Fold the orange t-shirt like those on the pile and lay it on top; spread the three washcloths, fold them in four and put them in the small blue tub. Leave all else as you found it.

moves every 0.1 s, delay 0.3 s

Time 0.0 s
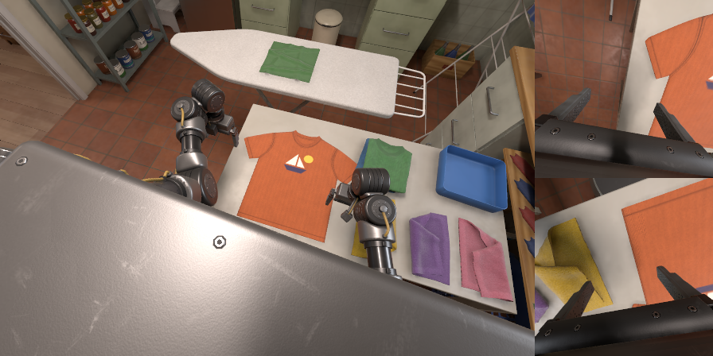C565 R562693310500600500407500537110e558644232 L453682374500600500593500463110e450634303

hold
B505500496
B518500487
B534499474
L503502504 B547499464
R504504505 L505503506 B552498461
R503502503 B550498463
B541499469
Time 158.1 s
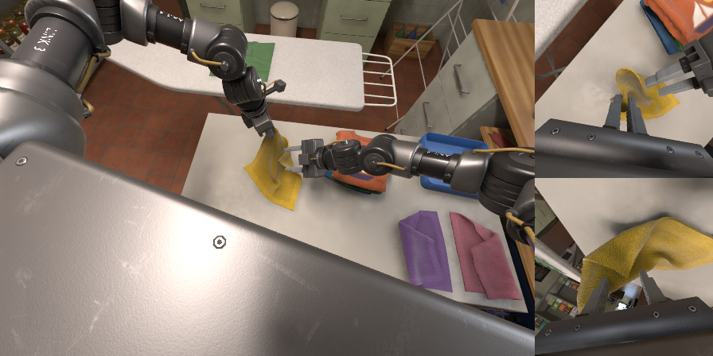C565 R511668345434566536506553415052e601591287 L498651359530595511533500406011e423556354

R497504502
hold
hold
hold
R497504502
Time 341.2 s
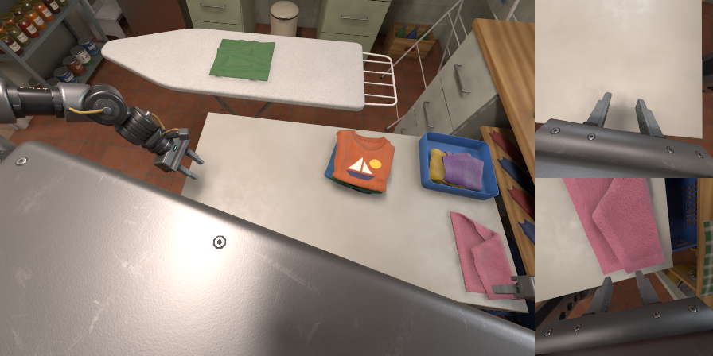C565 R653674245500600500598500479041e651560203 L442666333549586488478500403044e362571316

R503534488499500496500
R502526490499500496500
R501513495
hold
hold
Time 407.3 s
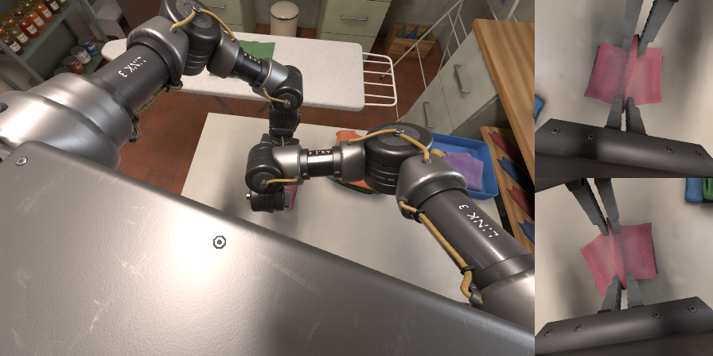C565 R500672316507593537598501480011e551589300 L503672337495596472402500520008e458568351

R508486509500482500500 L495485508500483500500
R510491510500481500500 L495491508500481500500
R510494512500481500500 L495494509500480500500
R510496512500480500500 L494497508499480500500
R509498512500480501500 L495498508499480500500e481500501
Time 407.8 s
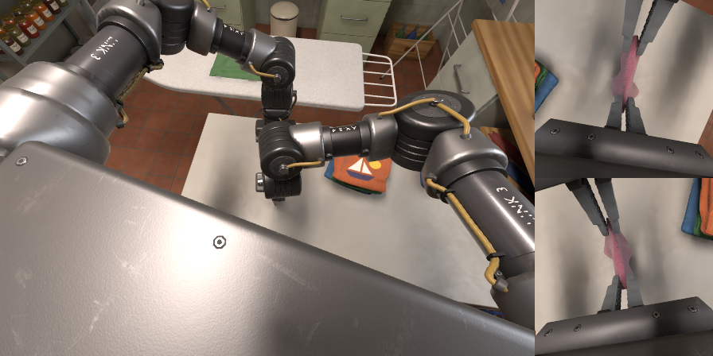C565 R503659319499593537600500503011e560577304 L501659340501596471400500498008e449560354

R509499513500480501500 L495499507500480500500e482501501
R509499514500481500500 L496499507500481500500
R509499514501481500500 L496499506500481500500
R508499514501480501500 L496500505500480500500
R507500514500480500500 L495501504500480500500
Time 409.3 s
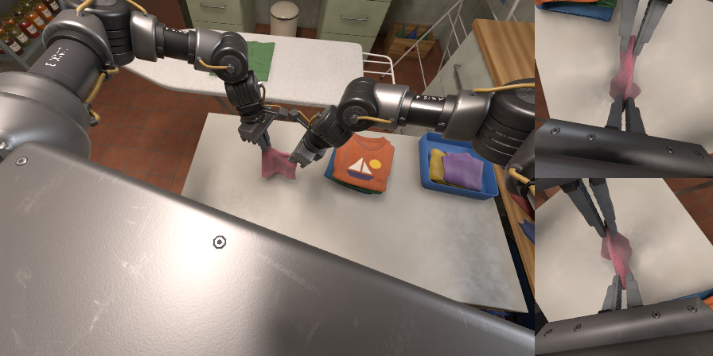C565 R515657340467593518548500588010e588569301 L495657348526595485451500413008e421567353

R499508495505492499500 L498508490505492499500
R497512487506495499500 L496512484507495499500
R497513482506496498500 L496514479507495498500
R496516479507497498500 L495516476507497498500
R495518477507499498500 L494518475507499498500
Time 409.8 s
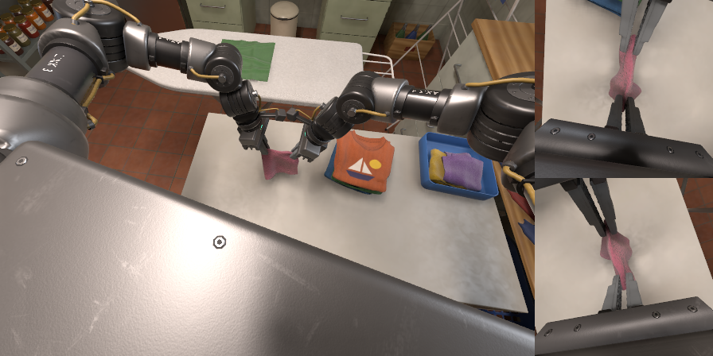C565 R516660343464593513526496597010e586568301 L495660346529595495474503404008e418570351

R495521474508500499500 L494521474507500498500
R495522473508500499500 L494522473507500499500e497523492
R495522474507500499500 L494522474507500499500e498523491
R495521476505500498500 L495521476506500499500
R495521477505500499500 L495521477505500499500
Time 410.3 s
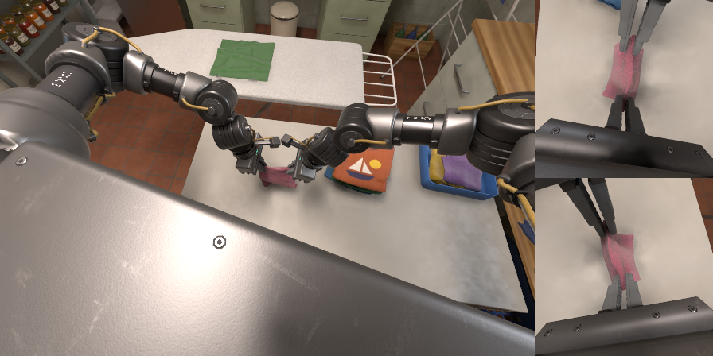C565 R514668333466591523521484596009e589575299 L492669335533594508478516404008e414580348

R495521477505500499500e497519493 L495521477505500499500
R496521478505500499500 L495521478505500499500
R496519480505500499500 L495519480505500499500
R498512487 L497512488504500499500
hold
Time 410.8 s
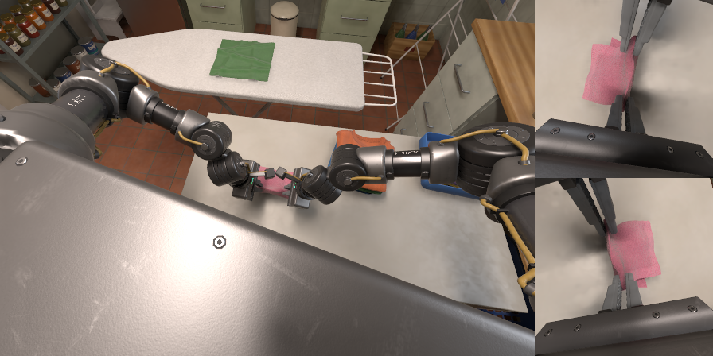C565 R511680320468589532521474594009e589587295 L489680322534592518479526406008e412593342

L500501500
hold
R500500500
hold
hold
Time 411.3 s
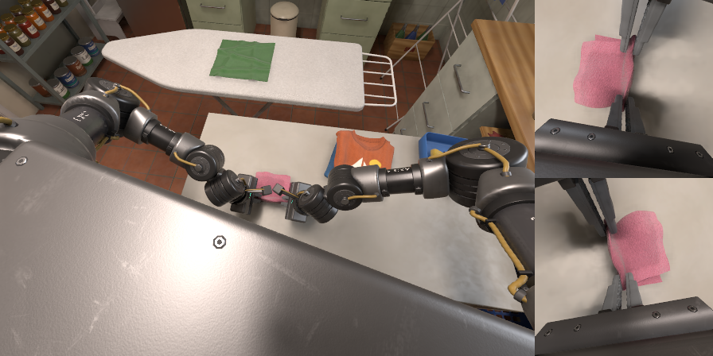C565 R510685315469588536521469593010e588592292 L488685317535591522479531407008e409600337

R501486503 L500486503
R502473506 L501472507
R503465510 L501465511e511472519
R503465512 L502466514e514469521
R504463517 L503464518e515464521
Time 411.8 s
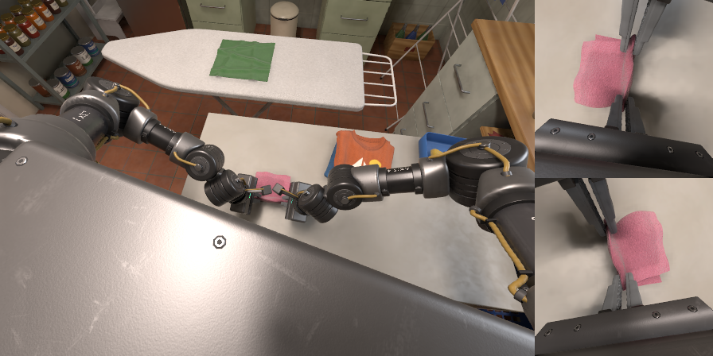C565 R510683315469588536521469593009e589591293 L488683317535591522479531407008e409599338

R505462521 L504462522
R506465525 L505465526
R507472527 L506472528
R507483528502500499500 L506484530501500500500
R507493530503500499500 L506493531502500500500
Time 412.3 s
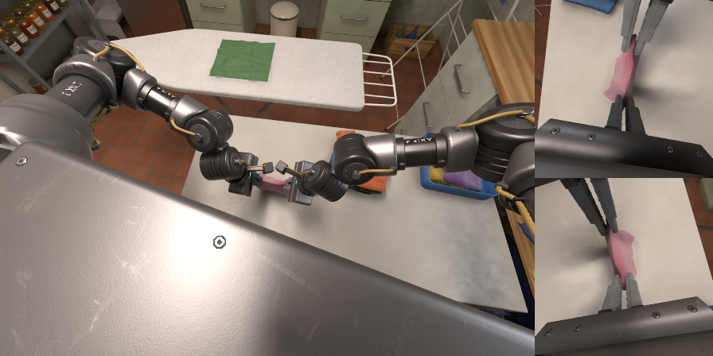C565 R511665322469588536521469593009e591576298 L490665325536591522479531407008e415582347

R507498532503500499500 L506499532503500499500
R507499533503500499500 L507499533504500499500
R508500534504500499500 L507500535504500499500e498496500
R508500533504500499500 L507500534504500500500
R505500522 L504500522
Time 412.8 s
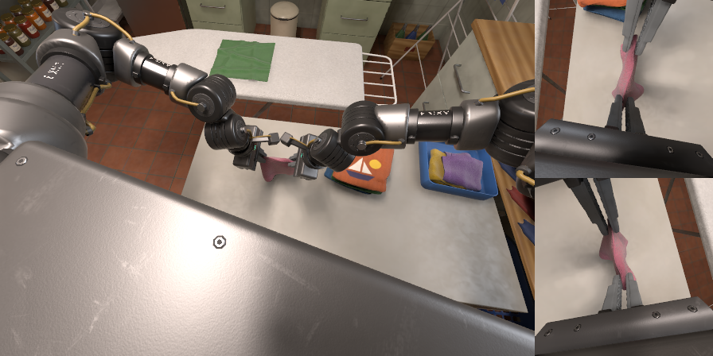C565 R515656337470587538520467592009e591568300 L493657341536590524479533408008e414573350

hold
hold
hold
L500500500
hold
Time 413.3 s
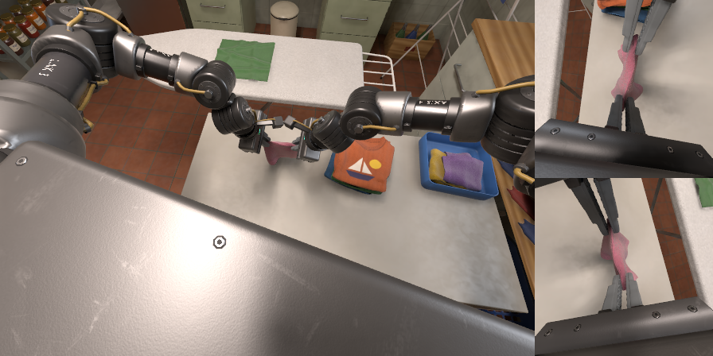C565 R517656350470586541520463591009e590567300 L496656353536589528479537409008e413572350

hold
hold
hold
hold
hold
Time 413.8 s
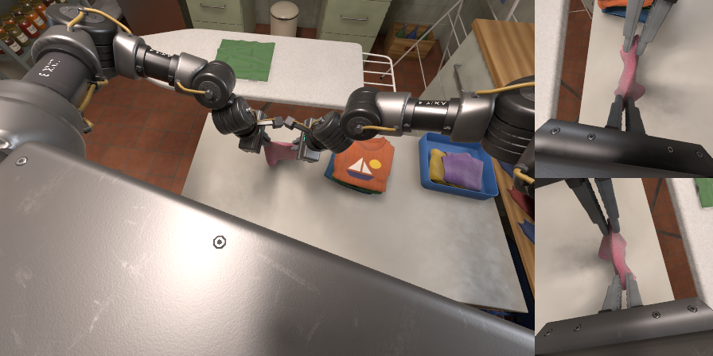C565 R517656350471586542520463591009e590568300 L496656353537589528479537409008e413572350

hold
hold
hold
hold
hold
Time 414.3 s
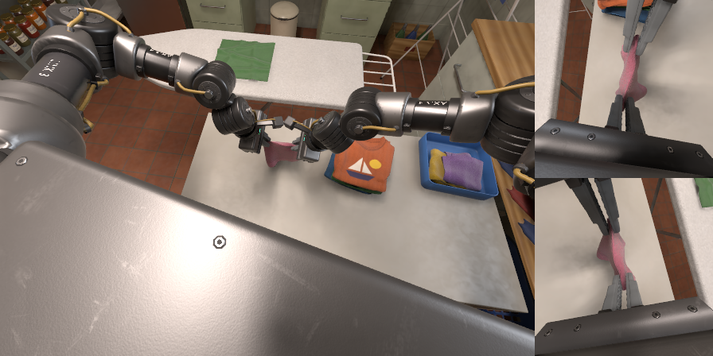C565 R517656350471586542520463591009e590568300 L496656353537589528479537409008e413572350

hold
hold
hold
hold
hold
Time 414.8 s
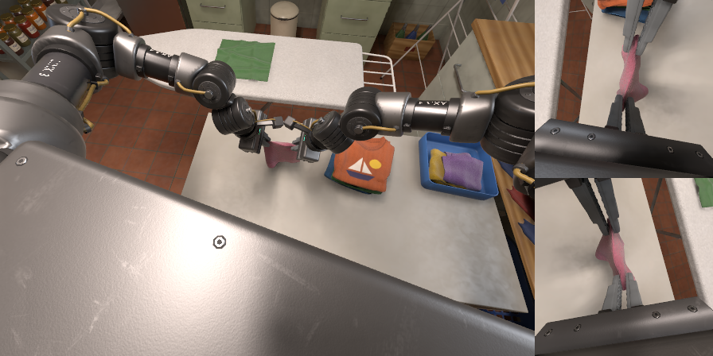C565 R517656350471586542520463591009e590568300 L496656353537589528479537409008e413572350

hold
hold
hold
hold
hold
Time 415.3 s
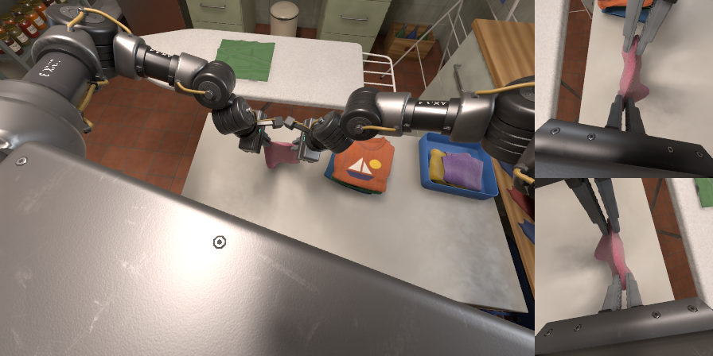C565 R517656350471586542520463591009e590568300 L496656353537589528479537409008e413572350

hold
hold
hold
hold
hold
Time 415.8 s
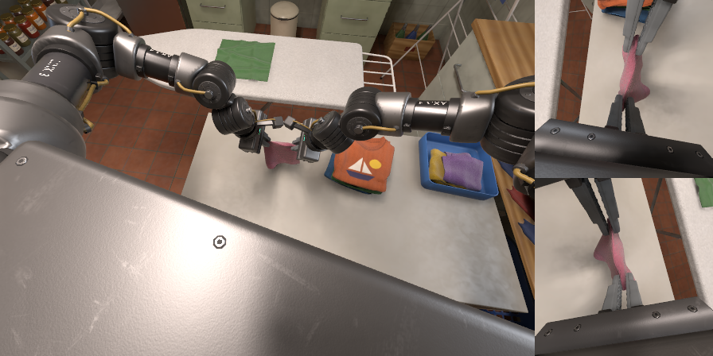C565 R517656350471586542520463591009e590568300 L496656353537589528479537409008e413572350

hold
hold
hold
hold
hold
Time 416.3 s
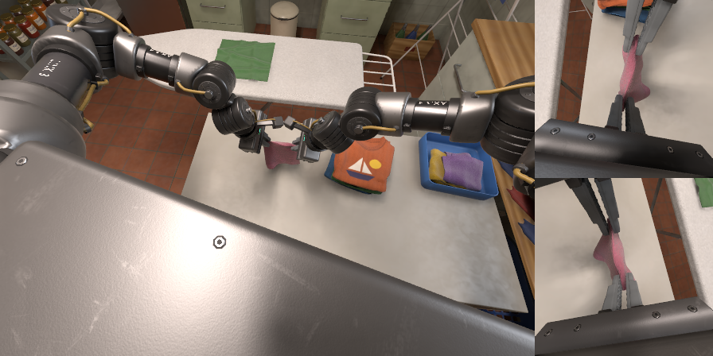C565 R517656350471586542520463591009e590568300 L496656353537589528479537409008e413572350

hold
hold
hold
hold
hold
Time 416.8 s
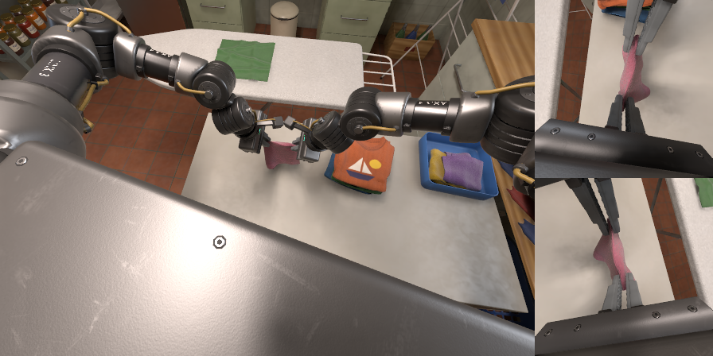C565 R517656350471586542520463591009e590568300 L496656353537589528479537409008e413572350

hold
hold
hold
hold
R500501506508500499500 L500501506507500498500
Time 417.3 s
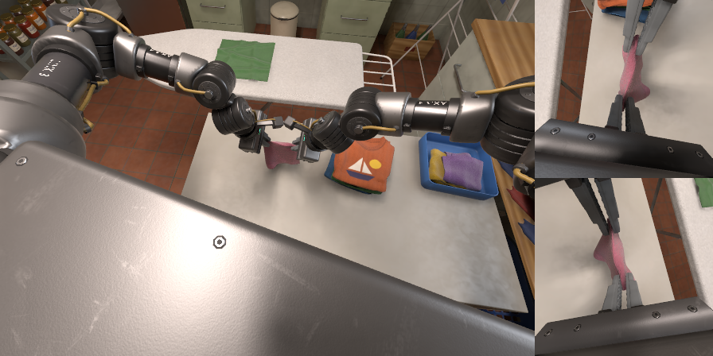C565 R517656350471586542520463591009e590568300 L496656353537589528479537409008e413572350

R500502513515500497500 L500503513515500496500
R499503516518500496500 L499503517518500496500
R498502517518500496500 L499503517518499496500
R499503516518501496500 L499503517518499496500
R500503516518500497500 L499503517519500496500
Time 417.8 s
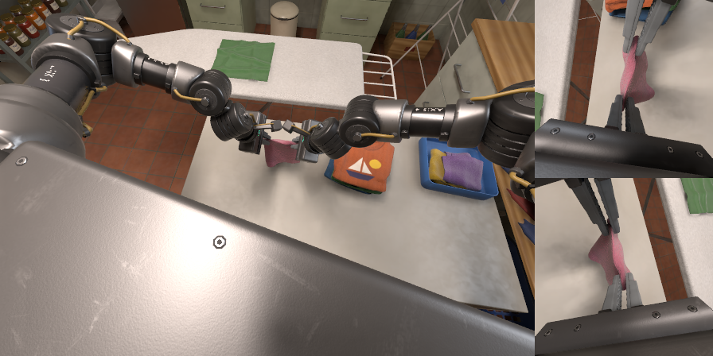C565 R517657353473581552519451585009e590569300 L496657357540583539481549415007e411575349

R500503516519500497500e489510501 L499502518519500496500
R500502515518500497500e487508502 L498501517518499496500e493530484
R499501509511500498500e490506501 L497500512512499497500e497523488
hold
R500499500501500499500
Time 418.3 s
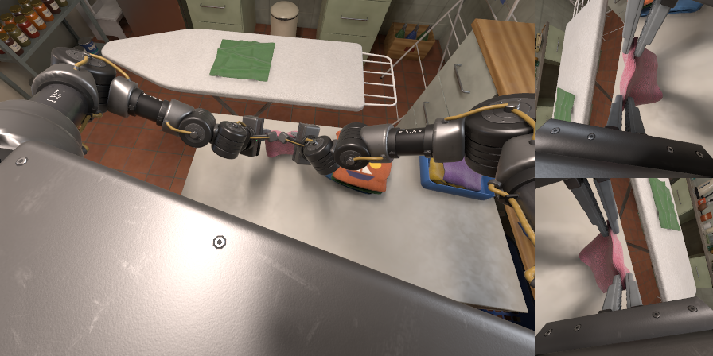C565 R517658362478562575515426565009e587576299 L496659365544565562485573433007e404586342

R501500499 L500500500501500500500
hold
hold
hold
hold
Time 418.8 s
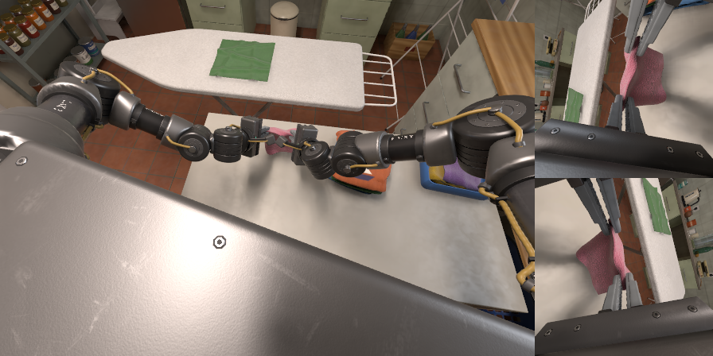C565 R517659363479557579513421560009e584577300 L495659367545559567487578439007e403592339

L500500500
hold
hold
R500507496 L499507496
R500514491 L499514491
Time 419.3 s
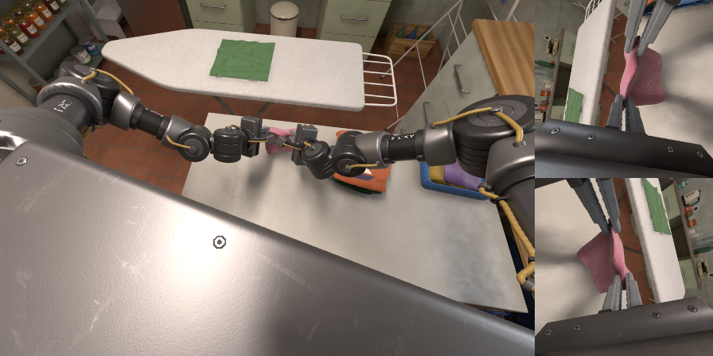C565 R517659363479557579513421560009e584577300 L495659367545559567487578439007e403592339

R500514484 L499514485
R500509480 L499509481
R500507475 L498506475
R500506472 L498506472
R499508469497500501500 L498508470498500501500e507517491
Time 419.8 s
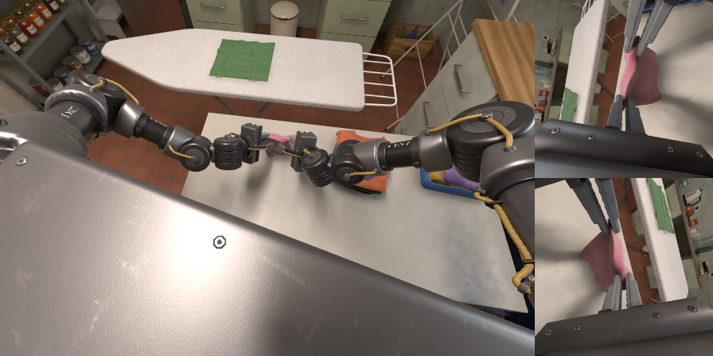C565 R517663359479557579513421560009e584580299 L495664363545559566487578439007e404596337

R499511470495500501500 L498511471495500501500e506513493
R499514470493501502500 L498514470494500501500e504512493
R499517469492500502500 L498516470493500502500
R498518469491500502500 L497518470491499503500
R498520470489500502500e512521486 L498520471489499502500
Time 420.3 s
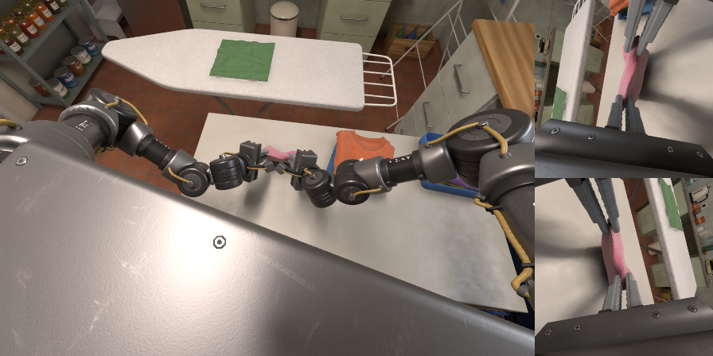C565 R516668345478561577514424564009e585582298 L494668349545563564486575436007e406604333

R498521471488500502500e516527481 L498521472488500502500
R499520473488500503500e514523483 L498520473488500503500
R498518476489500503500e508515489 L498517476489500503500
R498516479489500502500 L497516478489500503500
R498513481489500502500 L497513480489500502500
